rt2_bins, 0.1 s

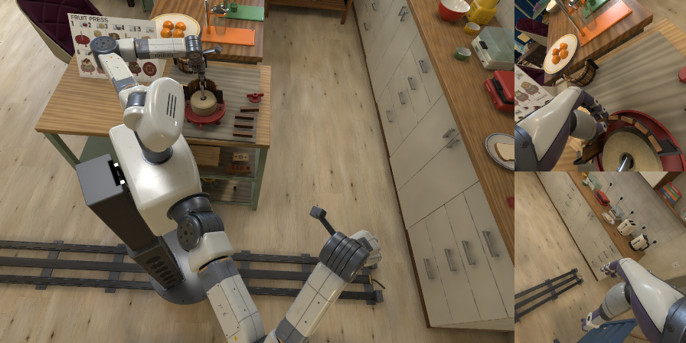R 375 -459 1286, 0 0 -100, 100 0 0, 96, tips 15 -12 123, 21 106 124, 4 106 125, -13 107 122, -28 104 102. L 390 547 1027, -4 -22 -97, -32 -92 22, 3, tips 15 -36 124, 24 -54 126, 5 -55 125, -10 -43 55, -22 -42 51. Base. Camera 20 -504 2023, 31 42 -86, 87 -48 8

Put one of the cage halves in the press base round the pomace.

0 128 128 128 128 128 128 0 128 128 128 128 128 128 128 128 128 128 128 128 128 128 128 126 126 126 128 128 130 255 128 128 128 128 128 128 128 128 128 128 128 128 128 128 128 128 128 128
